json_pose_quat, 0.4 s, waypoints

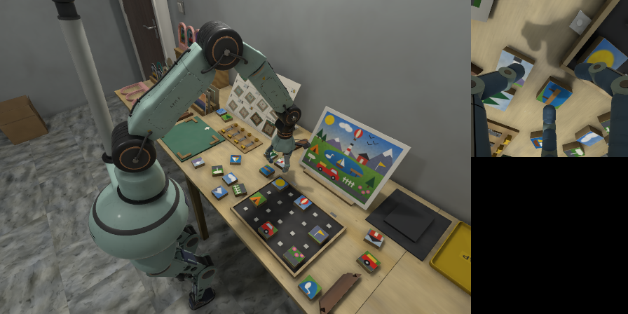R 492 -97 71, 0 0 -100, -99 -16 0, 66, tips 0 -41 146, 36 21 147, -35 20 146. Base. Camera -41 -633 805, 37 63 -69, 85 -53 -4
{"arm": {"position": [0.492, -0.097, 0.071], "rotation": [0.000, 0.761, -0.649, 0.001], "gripper": 0.066, "thumb": [0.000, -0.041, 0.146], "index": [0.036, 0.021, 0.147], "middle": [-0.035, 0.020, 0.146]}, "base": [0.000, 0.000, 0.000]}

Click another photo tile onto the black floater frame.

{"arm": {"position": [0.536, -0.058, 0.061], "rotation": [-0.001, 0.766, -0.642, 0.002], "gripper": 0.067, "middle": [-0.036, 0.020, 0.146]}}
